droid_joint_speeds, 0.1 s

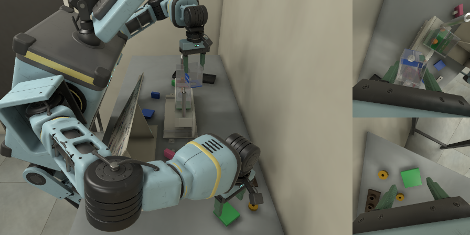R joints 129 54 -111 93 -84 77 -89, 540 -346 65, 0 0 -100, -81 -59 0, 78. L joints 142 40 -96 108 110 -93 -5, 462 171 239, 1 0 -100, -95 -30 -1, 57. Torso joints 395. Base. Camera 389 -760 690, 0 80 -60, 100 0 0

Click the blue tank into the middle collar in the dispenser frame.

[0.00, 0.00, 0.00, 0.00, 0.00, 0.00, 0.00, 0.29, -0.08, 0.19, 0.20, 0.50, 0.04, 0.02, -0.55, 0.57, 0.000, 0.000, 0.000, 0.00]
